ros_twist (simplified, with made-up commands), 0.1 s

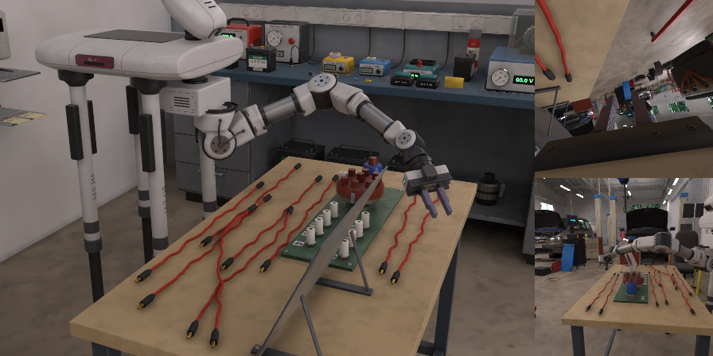R 943 -152 949, 53 -68 -51, 83 54 14, 27. Base. Camera 1122 -1614 1566, -38 86 -35, 91 41 0

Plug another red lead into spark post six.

twist: {linear: {x: -0.105, y: -0.098, z: -0.023}, angular: {x: 0.40, y: 0.33, z: -0.52}}
gripper: {position: 0.027}
cmd_vel: {linear: {x: 0.000, y: 0.000}, angular: {z: 0.00}}
